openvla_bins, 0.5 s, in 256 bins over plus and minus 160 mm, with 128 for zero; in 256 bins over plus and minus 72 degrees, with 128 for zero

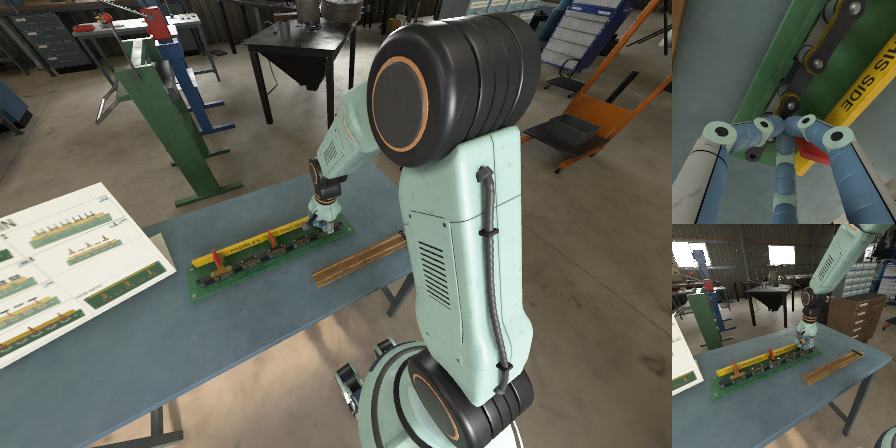R -42 5 736, -9 52 85, -46 -78 43, 0, tips 0 -9 144, 5 5 147, -6 5 146. Base. Head -28 52. Camera 643, 0 -62 -79

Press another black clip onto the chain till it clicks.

128 128 129 128 128 128 0 128 128 128 128 128 128 128 128 128 128 128 128 128 128
